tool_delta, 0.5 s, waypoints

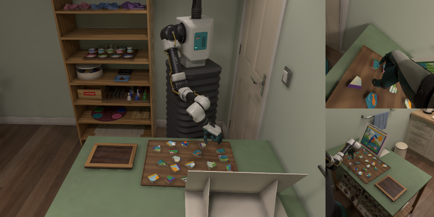R 267 827 1123, 2 100 0, 99 -2 -13, 35, tips 15 12 124, 15 82 125, 6 44 74, -10 40 67, -21 39 59. Base. Camera 898, 0 48 88, 100 1 0

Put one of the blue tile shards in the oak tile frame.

R500500500500500500500t500500500i500500500m500500500r500500500l500500499 B505479581
